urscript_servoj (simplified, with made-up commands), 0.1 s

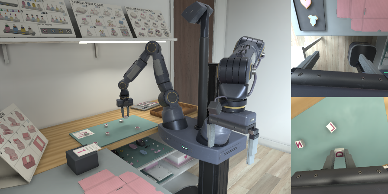R joints 14 3 -35 121 -16 42 68, 247 -451 881, 0 0 -100, -96 28 0, 25. L joints 21 14 -3 76 -18 82 -23, 421 463 1051, 0 0 -100, 0 -100 0, 110. Torso joints 468. Base. Camera 902 755 1339, -55 -80 -23, -82 58 -4
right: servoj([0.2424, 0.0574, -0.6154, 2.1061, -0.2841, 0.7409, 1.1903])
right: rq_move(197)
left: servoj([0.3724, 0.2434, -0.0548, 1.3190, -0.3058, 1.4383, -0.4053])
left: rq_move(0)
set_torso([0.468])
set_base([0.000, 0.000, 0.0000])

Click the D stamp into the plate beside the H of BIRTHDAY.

right: servoj([0.3199, 0.0325, -0.6566, 2.1007, -0.2541, 0.7392, 0.8820])
right: rq_move(255)
